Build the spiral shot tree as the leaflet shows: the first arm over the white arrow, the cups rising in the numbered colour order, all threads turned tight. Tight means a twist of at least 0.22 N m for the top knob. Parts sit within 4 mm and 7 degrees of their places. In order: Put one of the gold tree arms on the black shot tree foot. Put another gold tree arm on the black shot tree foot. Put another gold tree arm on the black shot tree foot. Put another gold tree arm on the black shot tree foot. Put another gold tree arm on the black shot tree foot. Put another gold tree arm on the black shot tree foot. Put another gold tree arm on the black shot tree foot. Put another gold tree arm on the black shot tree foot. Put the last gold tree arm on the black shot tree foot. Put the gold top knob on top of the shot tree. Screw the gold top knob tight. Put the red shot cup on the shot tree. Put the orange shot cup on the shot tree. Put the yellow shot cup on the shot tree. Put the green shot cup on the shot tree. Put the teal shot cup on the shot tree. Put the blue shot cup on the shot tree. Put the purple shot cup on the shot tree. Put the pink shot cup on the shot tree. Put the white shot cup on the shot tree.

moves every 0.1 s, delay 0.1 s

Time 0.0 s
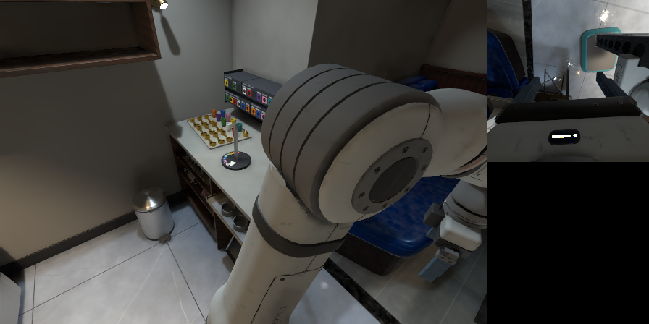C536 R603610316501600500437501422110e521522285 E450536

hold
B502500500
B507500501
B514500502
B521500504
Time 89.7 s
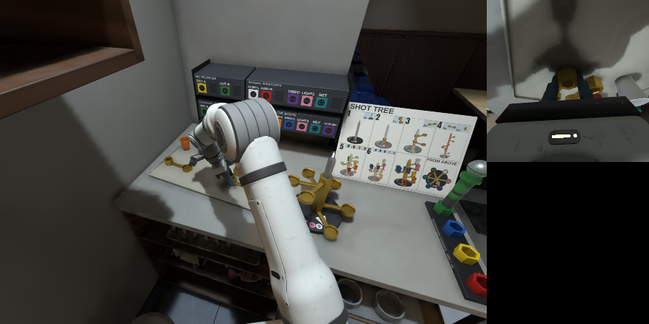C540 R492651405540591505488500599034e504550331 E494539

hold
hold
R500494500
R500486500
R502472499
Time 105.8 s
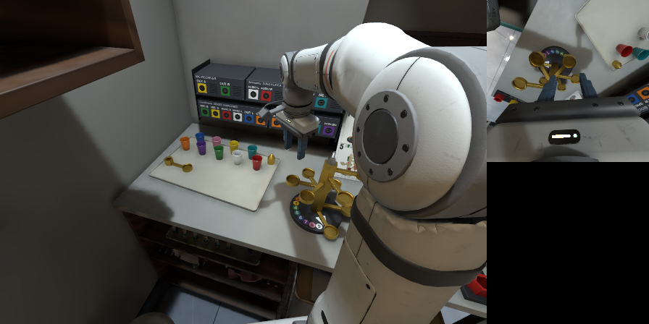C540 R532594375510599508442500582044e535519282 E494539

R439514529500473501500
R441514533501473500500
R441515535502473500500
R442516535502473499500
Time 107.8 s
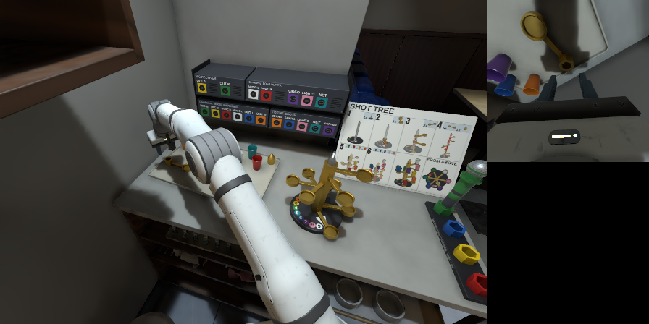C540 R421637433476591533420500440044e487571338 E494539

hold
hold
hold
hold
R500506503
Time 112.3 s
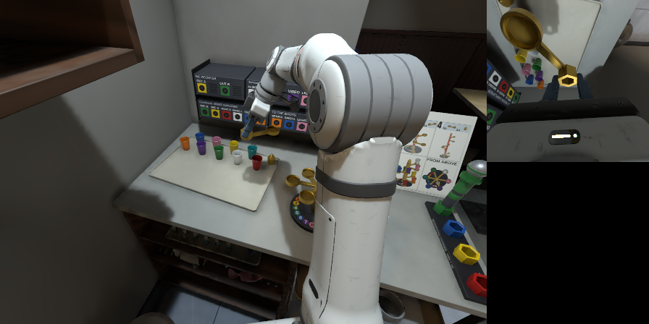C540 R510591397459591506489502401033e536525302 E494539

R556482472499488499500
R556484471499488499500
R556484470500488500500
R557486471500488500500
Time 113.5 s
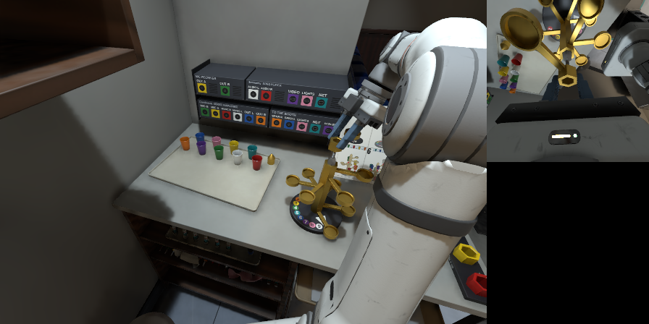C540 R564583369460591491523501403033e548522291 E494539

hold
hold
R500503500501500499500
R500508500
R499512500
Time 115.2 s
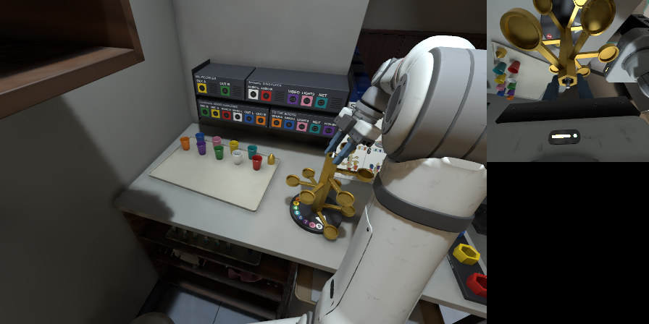C540 R564595369462592492523501403033e549522292 E494539

hold
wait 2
R500500500500500500511
hold
hold
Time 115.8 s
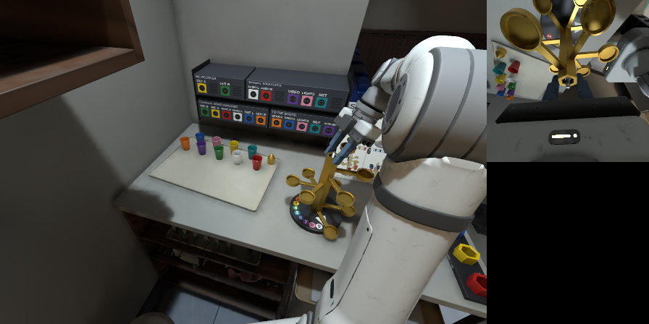C540 R564595369461592492523501403034e549522292 E494539

hold
hold
hold
R502495500
R505489501500500499500
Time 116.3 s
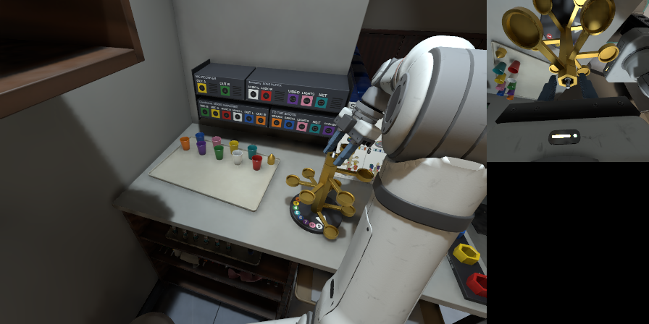C540 R564594369461592492523501403044e549522292 E494539

R508480504500501499500
R509474507500503499500
R506476515500508498500
R500484524500513496500
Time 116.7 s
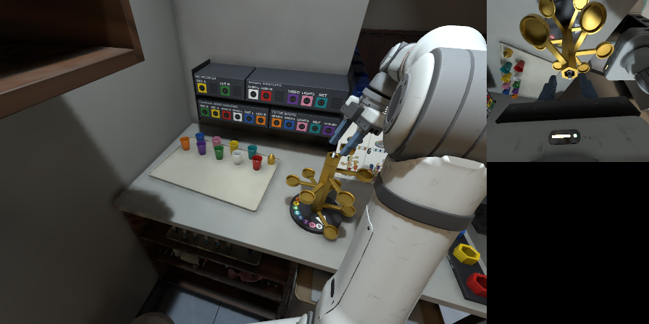C540 R567585372463593494517501402044e550522293 E494539

R491495537500521494500
R484505547500529492500
R478516553500533492500
R475525554499533494500
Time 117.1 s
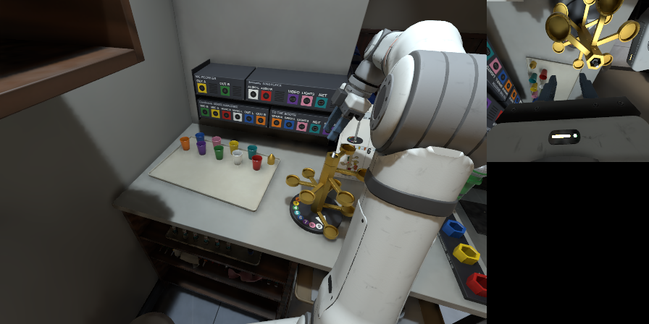C540 R562586390472596506480501402044e548524300 E494539

R473532551499532496500
R472536548499531497500
R472539545499530498500
R472541544499531498500
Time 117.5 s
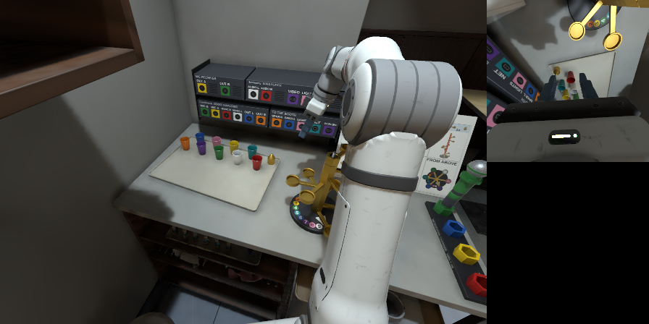C540 R551600410482597514440500420044e545530312 E494539

R473543543500533499500
R473544541501534500500
R475546539502535500500
R478549535502534500500
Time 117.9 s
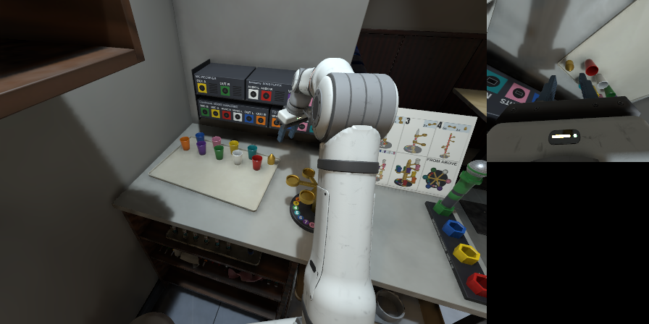C540 R540618428491597521410501457044e540538326 E494539

R483549527502527501500
R489546519501519501500
R494535511501510500500
R497523505501504500500
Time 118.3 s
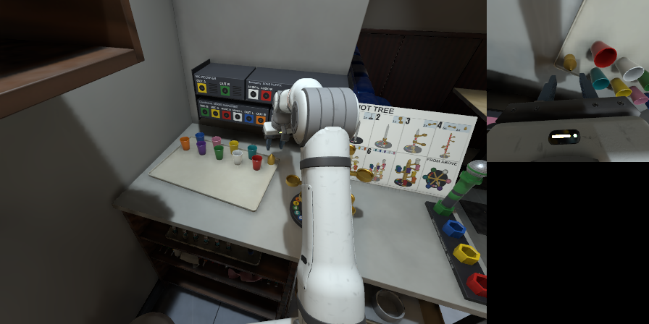C540 R534636436497597524401500485044e536547336 E494539

R500510501
R501503499
hold
hold
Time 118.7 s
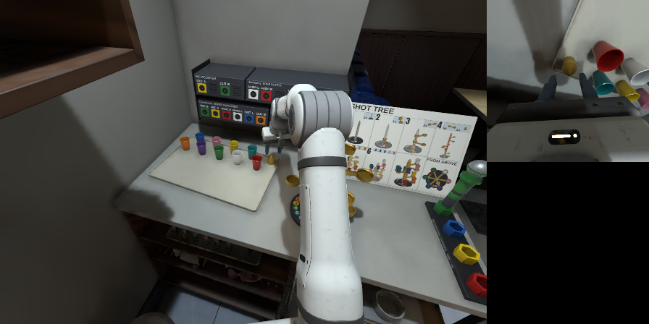C540 R534639437497597525401500486044e536547337 E494539

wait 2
R498505500
R497512500
R497520500
R499523500
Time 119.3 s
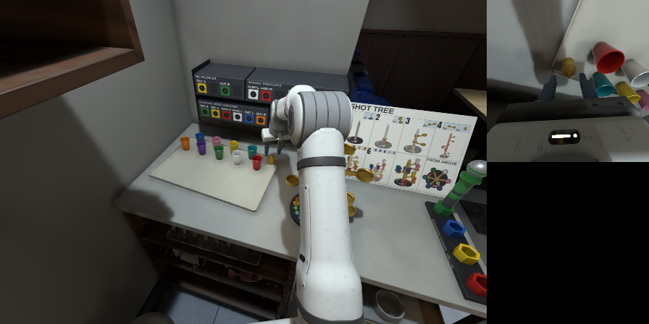C540 R533642437497597525401500486044e536549338 E494539

R499519500
R500512500
R500505499
R500502499
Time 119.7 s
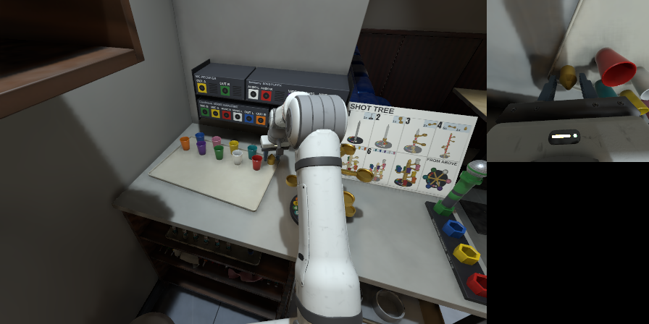C540 R533649437497597525401500486044e536551340 E494539

hold
R500500500500500500480
hold
hold
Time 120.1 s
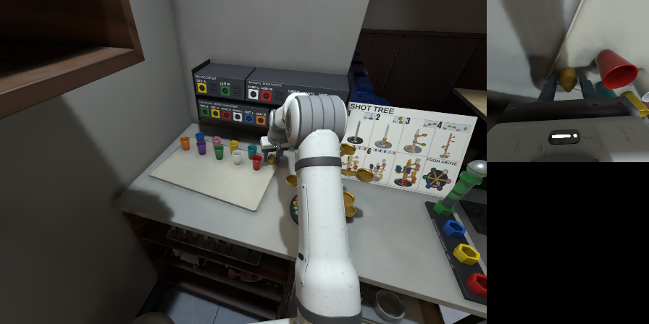C540 R533650437497597525401500486039e536551340 E494539

hold
hold
hold
hold
R500499500500500500490
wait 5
R500493500
R500484499
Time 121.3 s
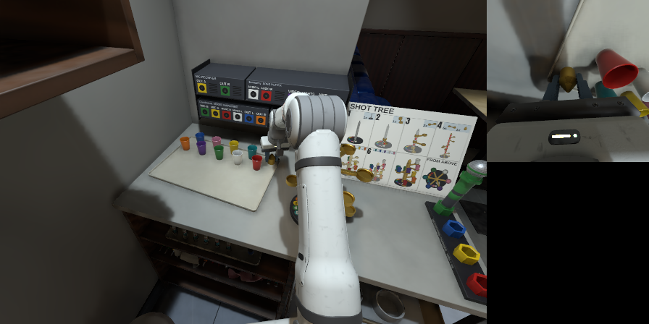C540 R533649437497597525401500486032e536551340 E494539

R501469498500499500500
R502456495500496500500
R506447486500488500500
R511445476500479500500
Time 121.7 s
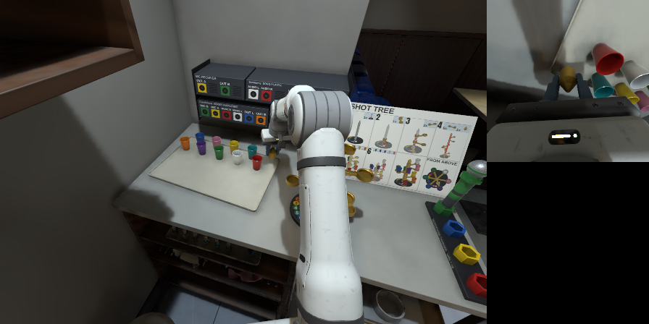C540 R534635435496597525402500482032e537544333 E494539

R516446466500473500500
R518448461500470500500
R519451457499470500500
R520452456499471500500
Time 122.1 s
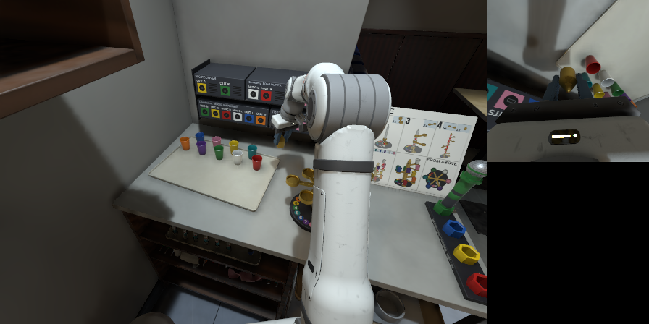C540 R539616423488597523413501450032e540535321 E494539

R521454455499472500500
R521455453500472500500
R522458451500470500500
R523461449499469499500
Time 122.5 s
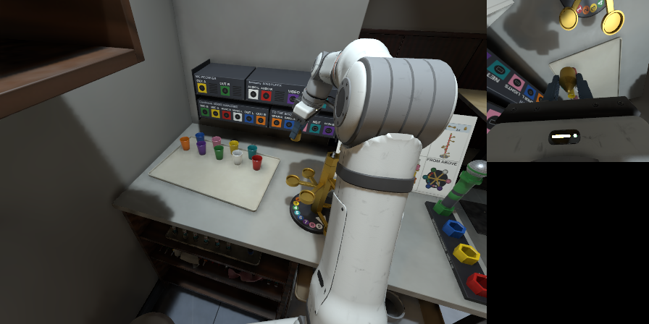C540 R549595402480597515444502417032e544525302 E494539

R525466447499469499500
R526471446499470500500
R524483450499476500500
R521496458499483500500
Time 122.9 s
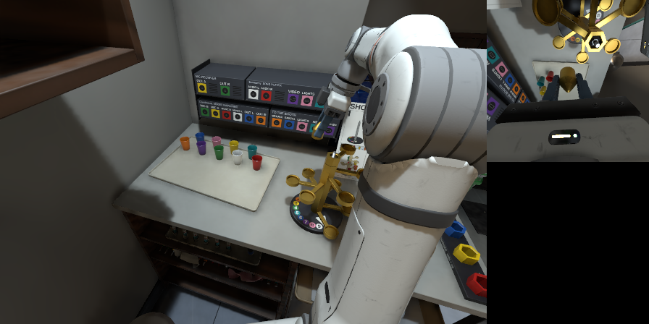C540 R558582383477597506480502402032e545521291 E494539

R515504470499491500500
R510506481500496500500
R504505492
R501502498
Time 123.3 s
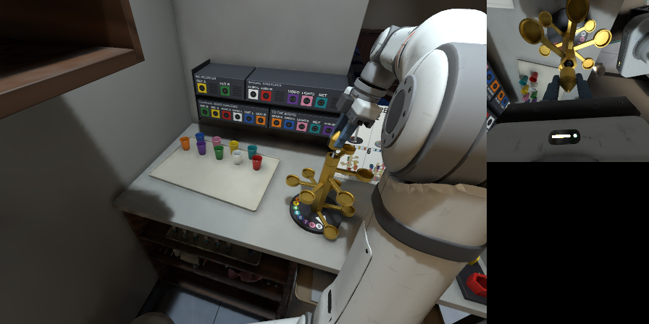C540 R564583369476597502497502400032e544520283 E494539

hold
hold
hold
R500502500
R500504501
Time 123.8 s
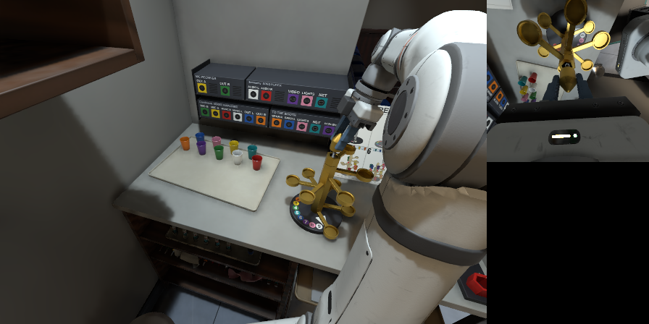C540 R564583369476597502497501400032e544520283 E494539

R499506501
R499506500
R500506500
R501505500
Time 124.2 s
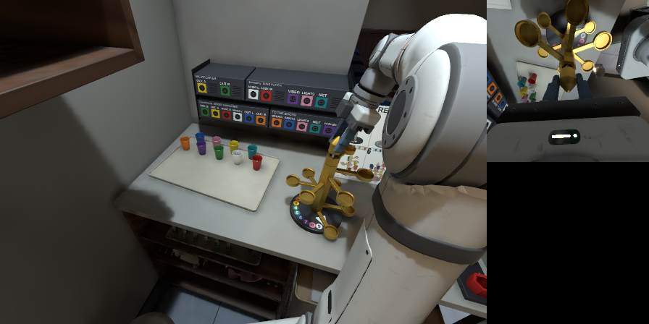C540 R564586369476597502497501400032e544520283 E494539

R500505500
R500506500
R500506500
R500506500500500500500
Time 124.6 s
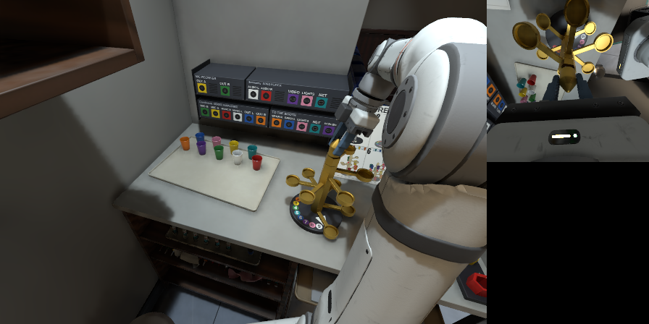C540 R564588369476597502497501400032e544520284 E494539

R500500500
hold
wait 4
R499500500500500500510
hold
